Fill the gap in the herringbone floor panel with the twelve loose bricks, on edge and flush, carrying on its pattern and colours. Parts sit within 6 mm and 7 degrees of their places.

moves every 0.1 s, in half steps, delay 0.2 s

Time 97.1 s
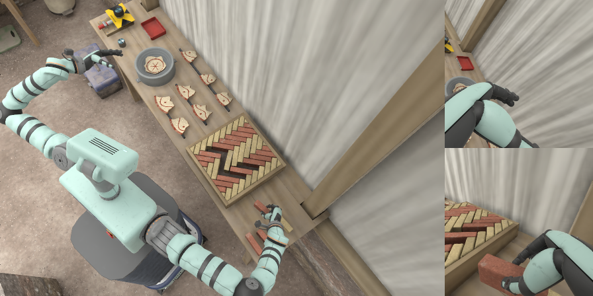C566 R540852340455580540567500574012t513521605i513553606m506537553e518773254 L401754451599510490494462408080t513510603i518411604m503411605e298779409

R439494588502480500500
R439494588500480500500
R439492588500480500500e538492583 Le500500500
R441492586500480500500e535484595
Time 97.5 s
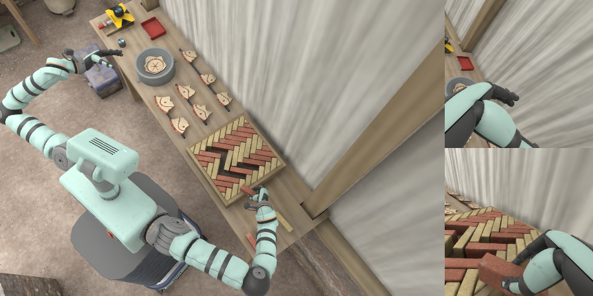C566 R527853359449579533555500584012t513521605i513553606m506537553e525778265 L401754451599510490494462408080t513510603i518411604m503411605e298779409

R441494586500480498500e528486599
R439494584500480498500e522484606
R439496584500480500500
R441494586500480500500
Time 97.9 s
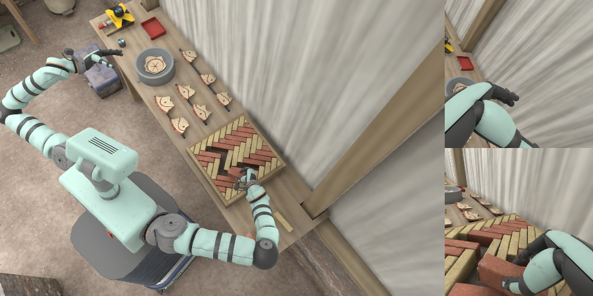C566 R515852376445580526543500590012t513521605i513553606m506537553e531776281 L401754452599510490494462408080t513510603i518411604m503411605e297779409

R439494586500482500500
R439496586500482500500
R439498582502482500500e484504599
R448504570502484500500e481512585
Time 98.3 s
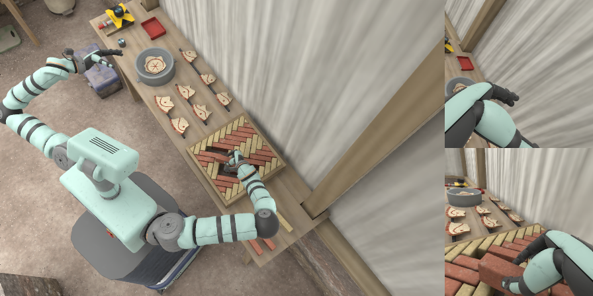C566 R501852397442580516527500596012t513521605i513553606m506537553e532775310 L401754452599510490494462408080t513510603i518411604m503411605e298779409

R460512555500488500500
R478510528
hold
R500496496
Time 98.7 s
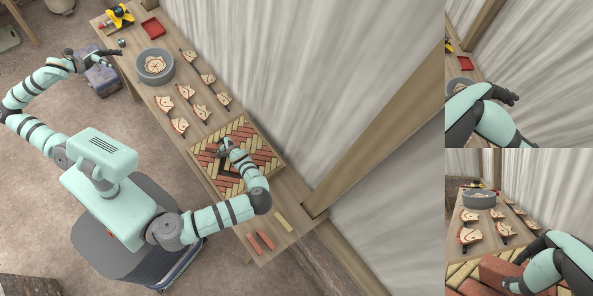C566 R492855409440579510518501598012t513521605i513553606m506537553e529777323 L400754452599510490494462408080t513510603i518411604m503411605e297779409

hold
hold
hold
R502496498
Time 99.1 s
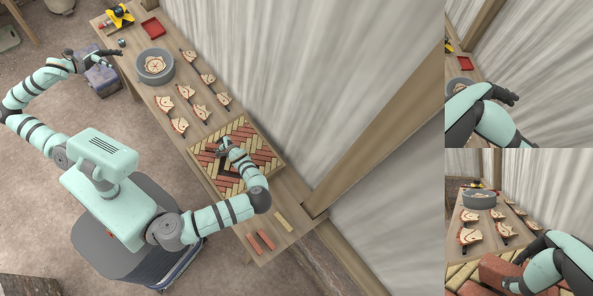C566 R492855409440579511518500598012t513521605i513553606m506537553e528777325 L401754451599510490494462408080t513510603i518411604m503411605e297779409

R502496496
hold
hold
hold
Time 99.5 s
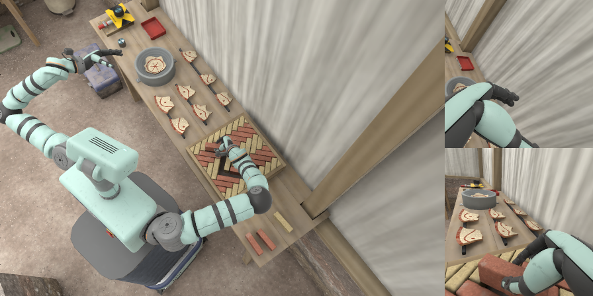C566 R492855409440579511518500598012t513521605i513553606m506537553e528777324 L400754452599510490494462408080t513510603i518411604m503411605e297779409

hold
R500500498500500498500
R500504500500500496500
R500510500
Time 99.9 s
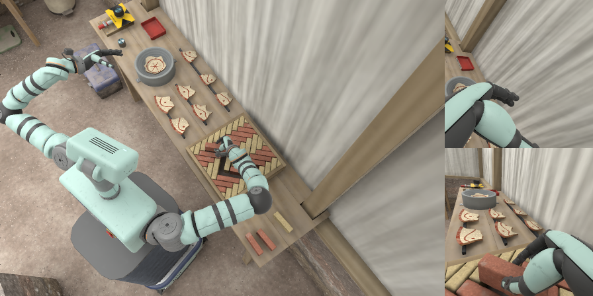C566 R492855409440580511518500598012t513521605i513553606m506537553e528777324 L401754452599510490494462408080t513510603i518411604m503411605e297779409

R500514498
R500518498
R500518498
R500518498
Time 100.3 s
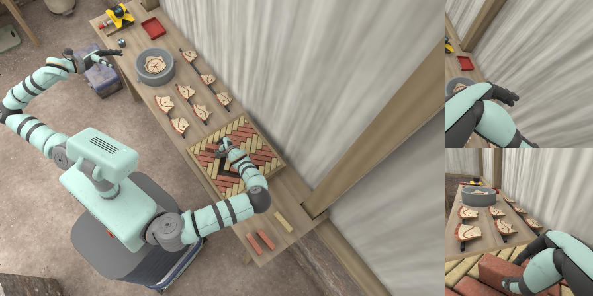C566 R492858410442580511518500598012t513521605i513553606m506537553e528779325 L400754452599510490494462408080t513510603i518411604m503411605e297779409

R500516498
R500514496
R500512498
hold
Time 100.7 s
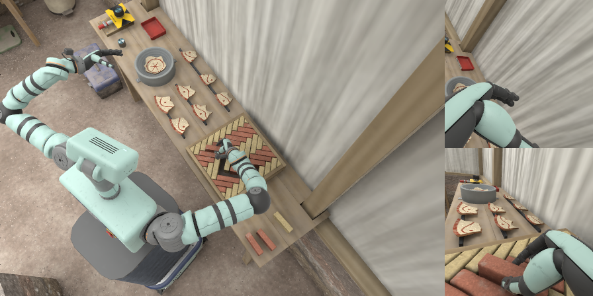C566 R492863410442580511518500598012t513521605i513553606m506537553e528784326 L401754452599510490494462408080t513510603i518411604m503411605e297779409

hold
hold
R500496496t501504499i501495499
Rt500501500i500499500
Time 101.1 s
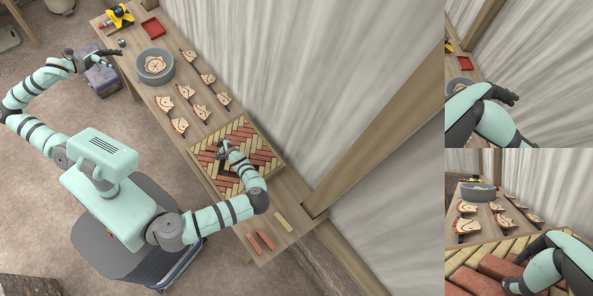C566 R492865410442580511518500598012t513521605i513553606m506537553e528785326 L401754452599510490494462408080t513510603i518411604m503411605e297779409

Rt500499500i500501500
Rt500498500i500502500
Rt500498500i500502500
R500498498t500495500i500507500m500499502
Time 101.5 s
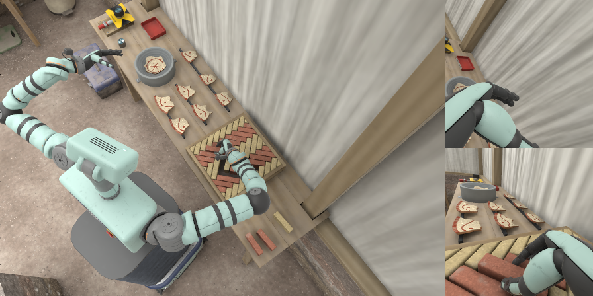C566 R492865410442580511518500598014t512520605i513555606m506537553e528785326 L400754452599510490494462408080t513510603i518411604m503411605e297779409

Rt500492500i500510499m500499506
Rt500495500i500508499m500500506
Rt500498499m500500505
Rm500500504
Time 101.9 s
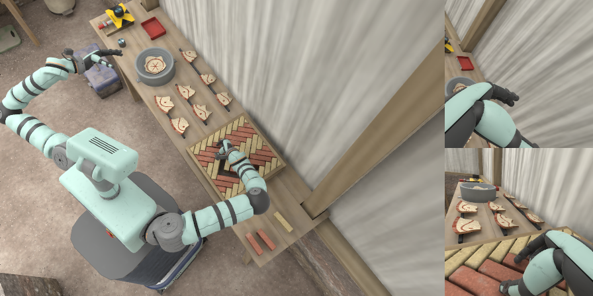C566 R492865410442580511518500598022t512514605i513562606m506536557e528786326 L400754452599510490494462408080t513510603i518411604m503411605e297779409

Rt500501500
Rm500500502
R507488490500502500500
R518472477500504500500
R533468456500510500500
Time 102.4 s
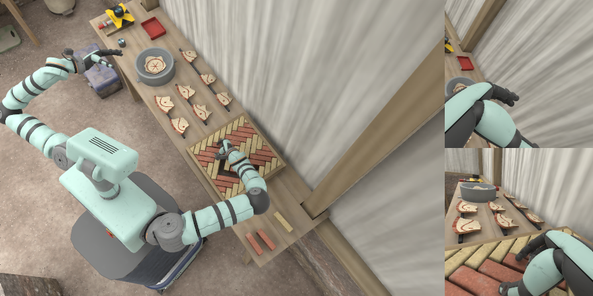C566 R492865410442580511518500598024t512514605i512565605m506536561e528786326 L400754452599510490494462408080t513510603i518411604m503411605e297779409

R553476436500514502500
R566486423500516502500
R569492417500518502500
R569496417500518502500
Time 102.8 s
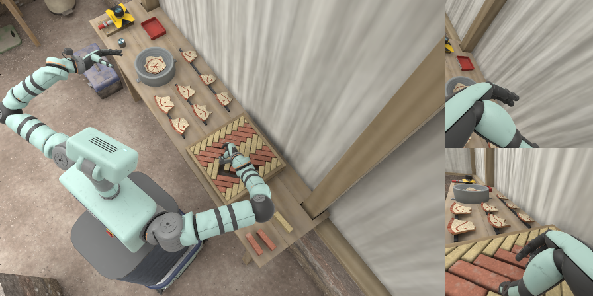C566 R499860401442580515525500597024t512514605i512565605m506536562e531780315 L400754452599510490494462408080t513510603i518411604m503411605e297779409

R568498419500518500500
R568498421500518500500
R566498421500518500500
R566498421502518500500
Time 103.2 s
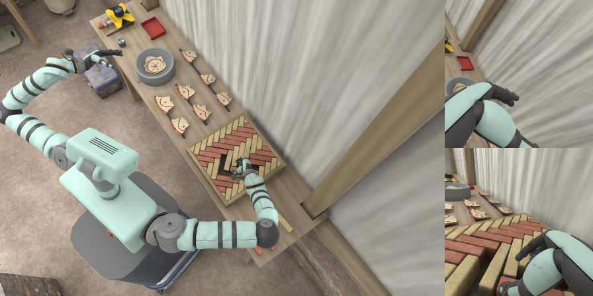C566 R515859384445580523539500592024t512514605i512565605m506536562e533779295 L401754451599510490494462408080t513510603i518411604m503411605e297779409

R568498419502518502500e482510422
R568498419500518502500e480506428
R568500419500518500500
R566500421500518500500
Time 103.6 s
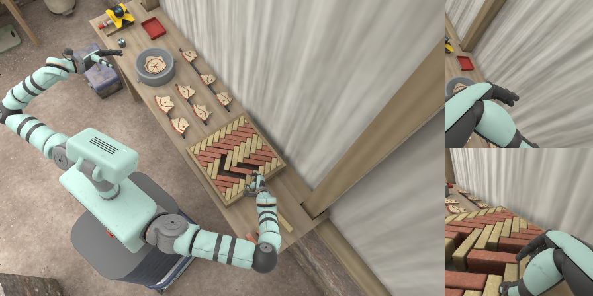C566 R530859367448579531551500586024t512514605i512565605m506536562e530780277 L401754452599510490494462408080t513510603i518411604m503411605e297779409

R566496421500520500500
R566498421500520500500
R566498421502518502500
R564502421502518502500
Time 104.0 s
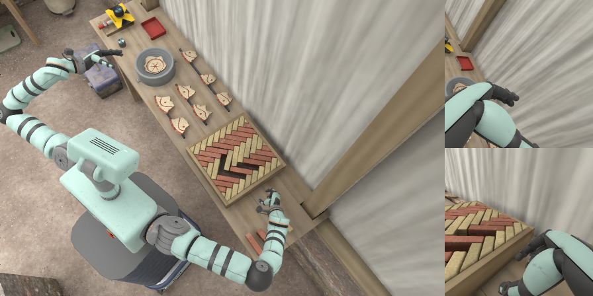C566 R547859347453579539564500576024t512514605i512565605m506536562e524779263 L401754451599510490494462408080t513510603i518411604m503411605e298779409

R566510423500518500500
R555528436500516500500
R536548455500512500500
R518544473500508500500
